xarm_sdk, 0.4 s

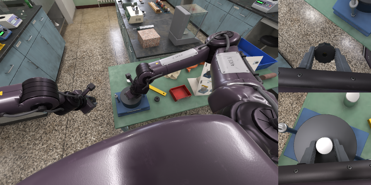R 438 -83 148, 43 16 -89, 36 -93 0, 37. L 430 148 219, 47 -10 -88, -82 -43 -39, 42. Base. Head -20 59. Camera 119 -23 696, 48 -18 -86, -35 -94 0
right.set_servo_cartesian([438.2, -82.9, 148.0, 179.9, -27.2, 21.1])
right.set_gripper_position(285)
left.set_servo_cartesian([429.9, 147.7, 219.4, -156.3, -16.2, -69.5])
left.set_gripper_position(324)
base.move(0.0, 0.0, 0.0)
head.move(-20.5, 58.8)

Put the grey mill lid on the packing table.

right.set_servo_cartesian([437.9, -83.0, 154.3, 179.9, -27.2, 21.1])
right.set_gripper_position(198)
left.set_servo_cartesian([429.8, 147.6, 219.6, -156.3, -16.2, -69.5])
left.set_gripper_position(252)
base.move(0.1, -0.1, 0.0)
